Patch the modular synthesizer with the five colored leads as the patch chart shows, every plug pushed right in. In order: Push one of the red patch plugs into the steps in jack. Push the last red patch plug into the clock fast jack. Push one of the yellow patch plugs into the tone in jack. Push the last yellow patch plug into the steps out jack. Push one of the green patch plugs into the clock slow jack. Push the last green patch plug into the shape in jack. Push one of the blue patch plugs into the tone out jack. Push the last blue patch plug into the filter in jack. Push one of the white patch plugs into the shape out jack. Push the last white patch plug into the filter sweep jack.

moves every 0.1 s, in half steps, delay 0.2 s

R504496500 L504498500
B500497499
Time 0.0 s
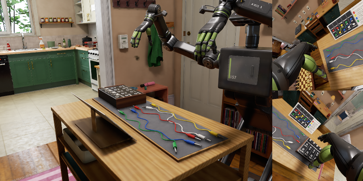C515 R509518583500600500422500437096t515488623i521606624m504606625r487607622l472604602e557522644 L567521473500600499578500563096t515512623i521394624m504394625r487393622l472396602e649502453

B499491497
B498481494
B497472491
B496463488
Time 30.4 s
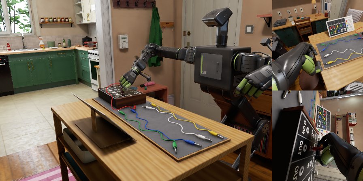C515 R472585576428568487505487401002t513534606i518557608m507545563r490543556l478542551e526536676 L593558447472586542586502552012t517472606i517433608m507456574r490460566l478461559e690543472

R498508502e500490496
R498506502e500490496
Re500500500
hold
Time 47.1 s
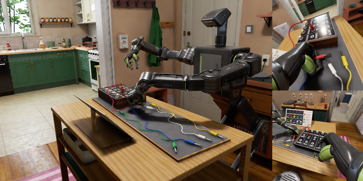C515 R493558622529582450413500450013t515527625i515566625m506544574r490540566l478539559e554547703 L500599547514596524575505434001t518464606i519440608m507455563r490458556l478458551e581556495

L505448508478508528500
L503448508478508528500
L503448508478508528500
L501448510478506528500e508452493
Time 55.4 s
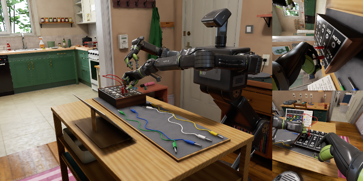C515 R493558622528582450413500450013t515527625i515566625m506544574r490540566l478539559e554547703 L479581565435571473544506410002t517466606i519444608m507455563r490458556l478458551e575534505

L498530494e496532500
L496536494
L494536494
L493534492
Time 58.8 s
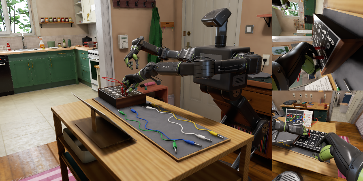C515 R493558622528582450413500450013t515527625i515566625m506544574r490540566l478539559e554547703 L479586566435571473544506410003t517467606i519441607m506456568r490459560l479460554e575542504

L508488503t500502500i499498500m500501506l500500502
L519474509i500501500m500500506r500499503
L531454516m500499504r500500501
L547440516502498500500m500499501
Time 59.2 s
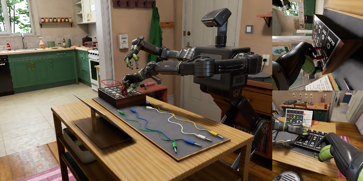C515 R493558622529582450413500450013t515527625i515566625m506544574r490540566l478539559e554547703 L481584566435571473544506410014t517473607i517432608m506457574r490460566l479461559e575542504

L567436509508494497500m500500499r500500499
L582440494514488495500m500500498
L585456463519482492500e541480441
L583470437525478492500e554492427
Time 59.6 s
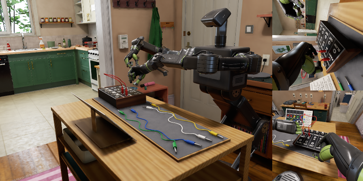C515 R493558622529582450413500450013t515527625i515566625m506544574r490540566l478539559e554547703 L492573568437573474547509412013t517473607i518433608m506456575r490460567l479461560e578536499

L580478421527476490500
L580482417527476490500
L580484415527476490500
L578486416527476490500
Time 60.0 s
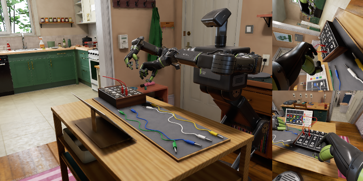C515 R493558622529582450413500450013t515527625i515566625m506544574r490540566l478539559e554547703 L511566553446582479563522425013t517473607i518433608m506456574r490460566l479461560e594535480

L578486416527476490500
L577486414527476490500e602502446
L575486412527476490500
L575486412527476490500
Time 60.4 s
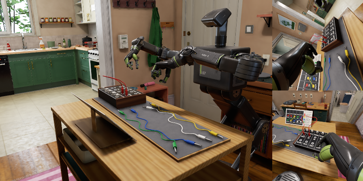C515 R493558622529582450413500451013t515527625i515566625m506544574r490540566l478539559e554547703 L526564537454588486575530441013t517473607i518433608m506456574r490460566l479461560e608538469

L575490412525476488500
L575488412525478490500
L575488412527478490500
L573488412527476490500
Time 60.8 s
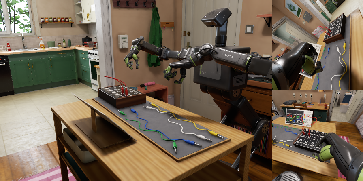C515 R493558622529582450413500450013t515527625i515566625m506544574r490540566l478539559e554547703 L542562518462593496586533461013t517473607i518433608m506456574r490460566l479461560e633539460

L573490412525476490500
L573490410525476492500
L573490410525476492500
L571490414525478490500
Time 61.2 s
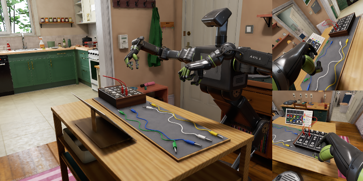C515 R493558622529582450413500450013t515527625i515566625m506544574r490540566l478539559e554547703 L558560500468595509593533484013t517473607i518433608m506456574r490460566l479461560e659542460

L557492429521482492500
L540494449518486495500
L522496472510492495500
hold
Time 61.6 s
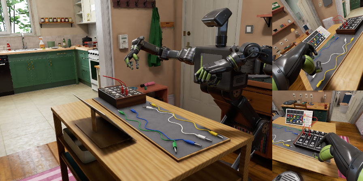C515 R493558622528582450413500451013t515527625i515566625m506544574r490540566l478539559e554547703 L572558483472593521596528505013t517473607i518433608m506456574r490460566l479461560e681543467

hold
hold
hold
L500500500
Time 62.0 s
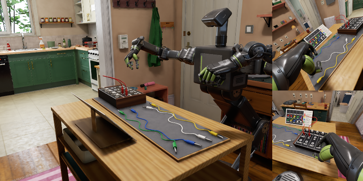C515 R493558622528582450413500451013t515527625i515566625m506544574r490540566l478539559e554547703 L573558482473594522596527507013t517473607i518433608m506456574r490460566l479461560e682543467

L498502500
hold
L498502500
hold
hold
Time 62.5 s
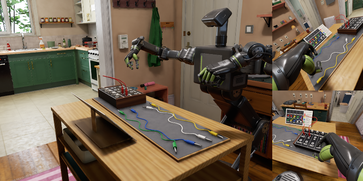C515 R493558622528582450413500450013t515527625i515566625m506544574r490540566l478539559e554547703 L573558482473594522596527507013t517473607i518433608m506456574r490460566l479461560e682543467

hold
B499496500
B495485501
B489471501
B484458501
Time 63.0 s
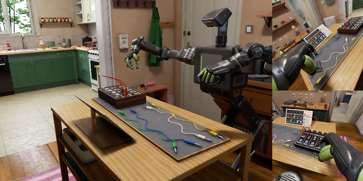C515 R493558622528582450413500450013t515527625i515566625m506544574r490540566l478539559e554547704 L573558482473594522596527507013t517473607i518433608m506456574r490460566l479461560e681543467

B481451501
B481450502
B484456502
B488467501
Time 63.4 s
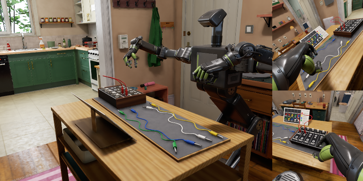C515 R489558643529582450413500450013t515527625i515566625m506544574r490540566l478539559e550547726 L570558503473594522596527507013t517473607i518433608m506456574r490460566l479461560e678543490

B493482500
hold
hold
hold
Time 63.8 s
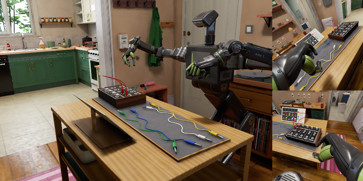C515 R487558656529582450413500450013t515527625i515566625m506544574r490540566l478539559e548547736 L568558516473594521596527507013t517473607i518433608m506456574r490460566l479461560e677543501

L498498504500500500500
hold
hold
L500498500
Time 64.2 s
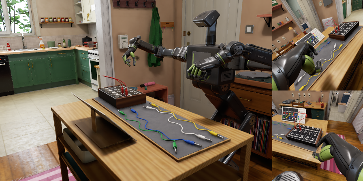C515 R488558653529582450413500450013t515527625i515566625m506544574r490540566l478539559e548547735 L568558513472593522596527508013t517473607i518433608m506456574r490460566l479461560e677543500

hold
hold
hold
L483510513504496498500
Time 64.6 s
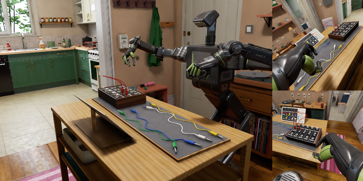C515 R487558654529582450413500450013t515527625i515566625m506544574r490540566l478539559e548547736 L568558514472594522596527508013t517473607i518433608m506456574r490460566l479461560e677543500

L464522531506492498500
L446534546510488495500
L434542555512486495500
L428548558514486495500
